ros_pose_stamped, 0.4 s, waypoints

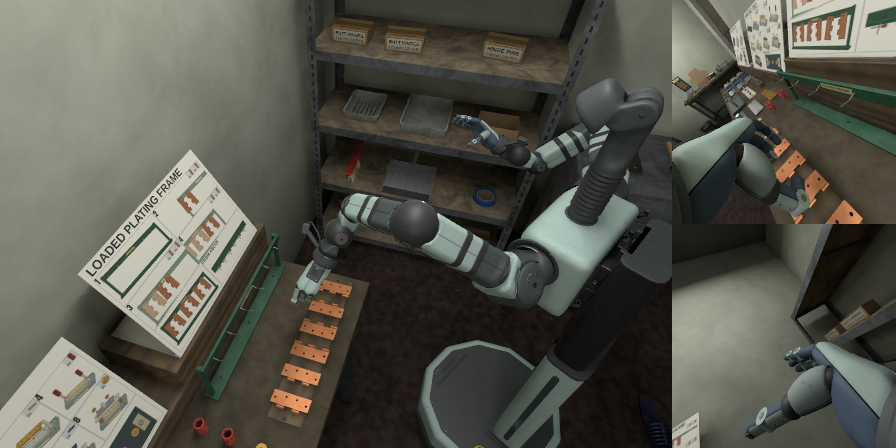R 479 -177 335, 38 91 17, 83 -41 37, 81, tips 13 -10 103, 18 89 104, 3 90 105, -11 90 102. L 459 498 168, 26 4 -96, 32 -95 4, 32, tips 13 -9 92, 13 -70 92, 5 -37 62, -9 -33 56. Base. Camera -71 869 1103, 50 -47 -73, -68 -73 -1
right_pose: {position: {x: 0.4793, y: -0.1766, z: 0.3348}, orientation: {x: -0.456, y: -0.453, z: -0.706, w: 0.296}}
right_gripper: {position: 0.0806}
right_thumb: {thumb_x: 0.0125, thumb_y: -0.0103, thumb_z: 0.1033}
right_index: {index_x: 0.0178, index_y: 0.0890, index_z: 0.1043}
right_middle: {middle_x: 0.0033, middle_y: 0.0896, middle_z: 0.1053}
right_ring: {ring_x: -0.0106, ring_y: 0.0899, ring_z: 0.1022}
left_pose: {position: {x: 0.4590, y: 0.4978, z: 0.1682}, orientation: {x: 0.978, y: 0.162, z: 0.134, w: 0.001}}
left_gripper: {position: 0.0321}
left_thumb: {thumb_x: 0.0130, thumb_y: -0.0086, thumb_z: 0.0917}
left_index: {index_x: 0.0128, index_y: -0.0699, index_z: 0.0918}
left_middle: {middle_x: 0.0051, middle_y: -0.0367, middle_z: 0.0624}
left_ring: {ring_x: -0.0085, ring_y: -0.0334, ring_z: 0.0558}
base: {forward: 0.0000, left: 0.0000, turn_left: 0.000}

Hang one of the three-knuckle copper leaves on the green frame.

right_pose: {position: {x: 0.4793, y: -0.1760, z: 0.3350}, orientation: {x: -0.456, y: -0.453, z: -0.706, w: 0.296}}
left_pose: {position: {x: 0.3880, y: 0.5469, z: 0.0475}, orientation: {x: 0.967, y: 0.253, z: 0.011, w: -0.002}}
left_gripper: {position: 0.0316}
left_thumb: {thumb_x: 0.0129, thumb_y: -0.0085, thumb_z: 0.0916}
left_index: {index_x: 0.0128, index_y: -0.0700, index_z: 0.0917}
left_middle: {middle_x: 0.0049, middle_y: -0.0368, middle_z: 0.0625}
left_ring: {ring_x: -0.0085, ring_y: -0.0334, ring_z: 0.0559}
base: {forward: 0.0000, left: 0.0002, turn_left: 0.000}
